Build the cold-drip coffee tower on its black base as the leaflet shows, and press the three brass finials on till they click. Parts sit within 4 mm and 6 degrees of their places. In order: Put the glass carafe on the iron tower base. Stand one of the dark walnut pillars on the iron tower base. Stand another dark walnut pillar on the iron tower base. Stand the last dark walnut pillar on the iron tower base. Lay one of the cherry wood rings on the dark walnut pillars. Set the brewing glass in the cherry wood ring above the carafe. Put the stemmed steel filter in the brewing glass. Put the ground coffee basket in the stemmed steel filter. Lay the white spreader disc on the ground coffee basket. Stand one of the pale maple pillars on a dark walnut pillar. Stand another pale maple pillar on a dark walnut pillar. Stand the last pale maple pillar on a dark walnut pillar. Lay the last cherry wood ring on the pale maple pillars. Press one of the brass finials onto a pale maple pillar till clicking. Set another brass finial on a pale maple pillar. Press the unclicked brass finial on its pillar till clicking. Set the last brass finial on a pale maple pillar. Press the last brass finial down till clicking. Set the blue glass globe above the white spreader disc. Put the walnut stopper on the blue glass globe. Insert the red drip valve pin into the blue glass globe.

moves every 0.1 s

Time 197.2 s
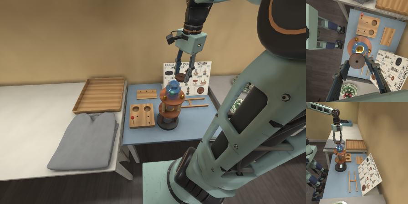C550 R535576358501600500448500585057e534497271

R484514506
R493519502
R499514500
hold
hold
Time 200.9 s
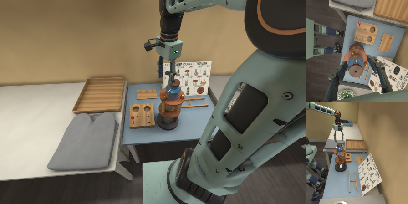C550 R514584358502600501448501585073e533497273

R458536492500500501500
R459536492
R460537492
R460537493
R459537492500500501500
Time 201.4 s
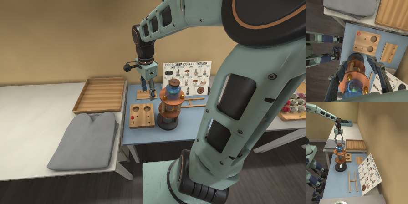C550 R494602354502600500448501585073e532499284

R460536493
R461539493e493513533
R464540494
R468542494
R472545494
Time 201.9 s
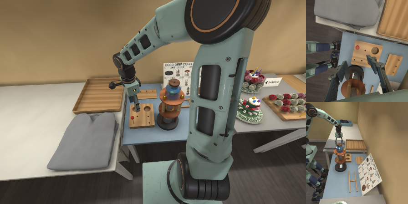C550 R471626350501600500448501585073e526507302

R480546496
R488544498
R495534499
R499522500e498509512
R501510500e502504506
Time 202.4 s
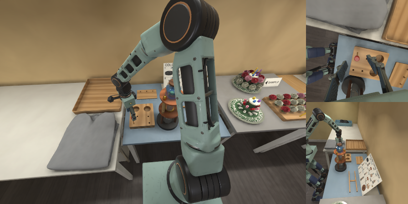C550 R465645348501600500448501585073e519516314

R501502500500500501500
hold
hold
R500508501500500500470
R500516501
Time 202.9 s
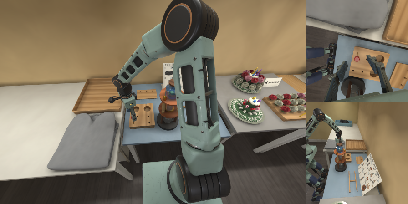C550 R465647348500600500448500585073e519517315

R500519500
R500515500501500501500
R500509500
R500503500
hold
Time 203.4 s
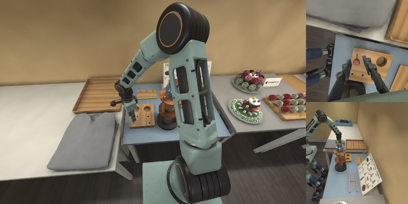C550 R465654348499600501448499585043e516519317

hold
R500500500500500500472
hold
hold
hold
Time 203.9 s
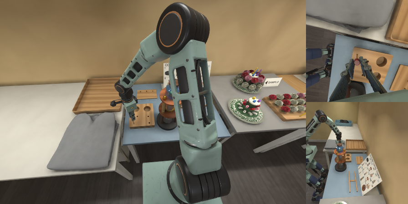C550 R465654348499600501448499585021e516519317

hold
hold
R500495500
R500488500
R500481500
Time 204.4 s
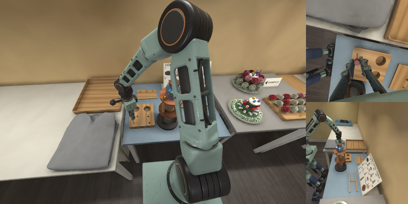C550 R465651348499600501448499585020e517518316

R500476500
R500469500
R500461500
R500453500e513484479
R501448500e513484477
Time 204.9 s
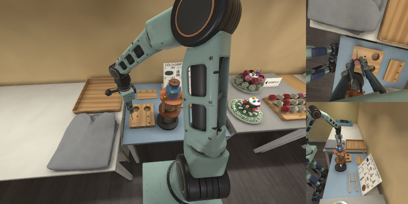C550 R465630348499600501448498585020e523510306

R505447501499500499500
R511447502
R518449504
R524452505
R529454506
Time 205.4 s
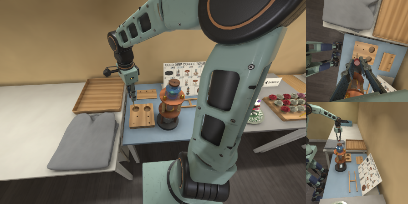C550 R474602350499600501448499585020e528501290

R533455506
R535457507
R537459507
R537461507
R537460507
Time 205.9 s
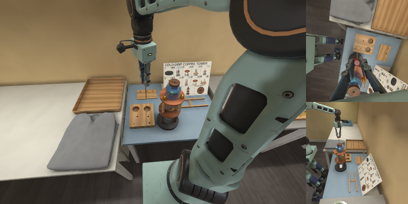C550 R491582353499600501448499585020e530497275

R538460508
R537460508
R537461507
R538460507
R538462507
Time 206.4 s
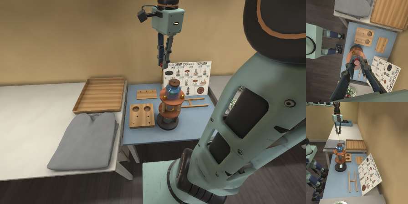C550 R513558357499600501448499585020e531496271

R538466508
R535476507
R530491506
R520505504
R511516503
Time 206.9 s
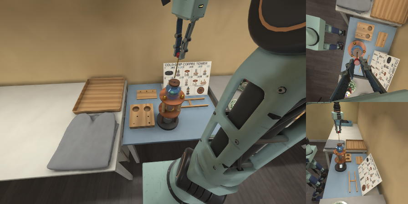C550 R528551360500600500448500585020e534497274

R503516501
R500508500
hold
hold
hold
R500502500
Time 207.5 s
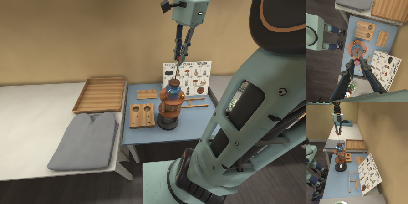C550 R529554360500600500448500585020e534497273

R500503501499500499500
R500504501
R500505501
R500505500
R500504500
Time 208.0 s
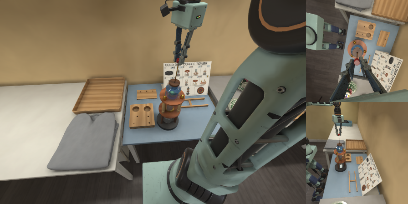C550 R529557360501600499448501585020e534497274

R500504500
R500504500
R500503500
R500502500
hold
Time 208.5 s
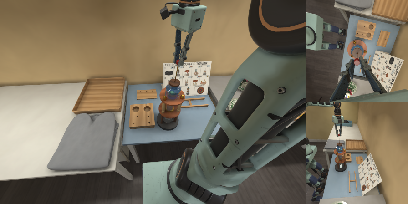C550 R529559360501600499448501585020e534497274

hold
R500507500
R500516500
R499523500
R499525500
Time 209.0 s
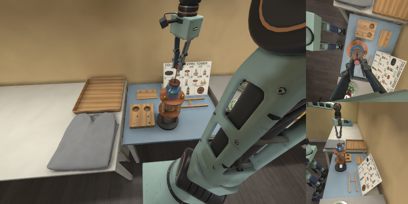C550 R529566361501600499448501585020e534497273

R500526500
R500527500
R500527500
R500526500
R500521500
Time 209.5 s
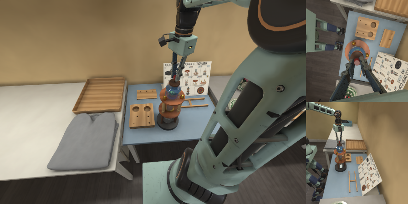C550 R529580360501600499448501585020e535497274

R500515500
R500508500
hold
hold
hold
R500500500500500500540
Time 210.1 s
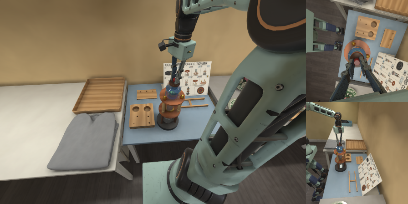C550 R529583360501600499448501585020e535497275

R500500500500500500540
R500500500500500500540
R500500500500500500540
R500500500500500500540
hold
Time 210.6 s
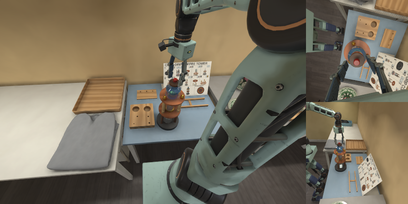C550 R529583360501600499448501585076e535497275

hold
hold
R500495500
R500487500
R503479499
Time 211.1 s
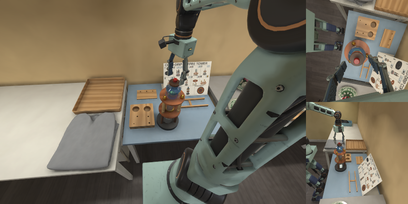C550 R529580360501600499448501585080e535497274

R509471497
R519472493
R530480489
R537489488
R540495487
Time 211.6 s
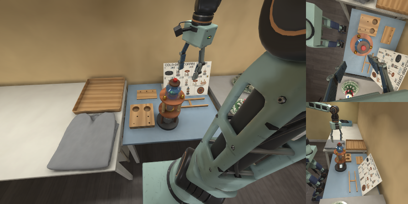C550 R541569356501600500448501585080e533496269

R540498487
R537499487
R530499490
R522499493
R513499496
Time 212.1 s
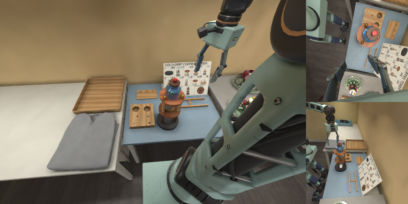C550 R559568350501600500448501585080e534496266

R505500498
hold
hold
hold
hold
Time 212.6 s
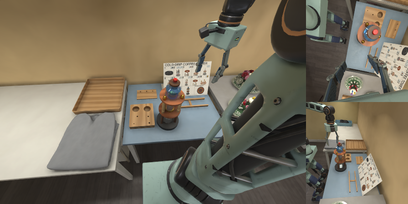C550 R560568350501600499448501585080e534496266

hold
hold
hold
hold
hold
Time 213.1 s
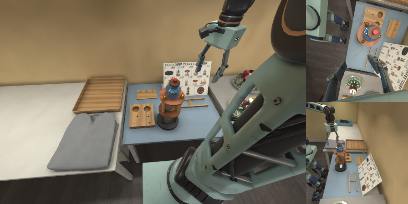C550 R560568350501600499448501585080e534496266

done
